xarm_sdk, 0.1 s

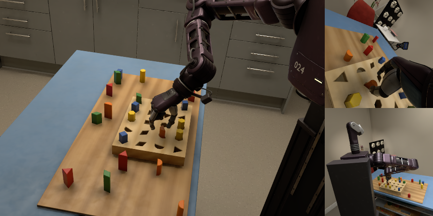R 373 -213 83, 4 -1 -100, 100 -6 4, 20, tips 13 17 104, 12 63 106, 5 36 61, -8 34 54, -18 33 47. Base. Camera 676 475 675, -33 -75 -58, -93 35 8
arm.set_servo_cartesian([372.8, -212.8, 83.0, 177.6, 0.2, 86.7])
arm.set_gripper_position(216)
arm.move_thumb(12.8, 16.5, 104.2)
arm.move_index(12.5, 63.2, 105.6)
arm.move_middle(5.1, 36.0, 60.9)
arm.move_ring(-7.9, 33.7, 53.6)
arm.move_little(-18.4, 33.4, 46.9)
base.move(0.0, 0.0, 0.0)

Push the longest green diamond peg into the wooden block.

arm.set_servo_cartesian([397.9, -195.7, 104.9, 178.3, 0.3, 84.2])
arm.set_gripper_position(208)
arm.move_thumb(12.7, 16.8, 104.2)
arm.move_index(12.5, 62.0, 105.5)
arm.move_middle(4.8, 36.4, 61.4)
arm.move_ring(-8.0, 33.8, 55.0)
arm.move_little(-17.4, 32.5, 48.8)
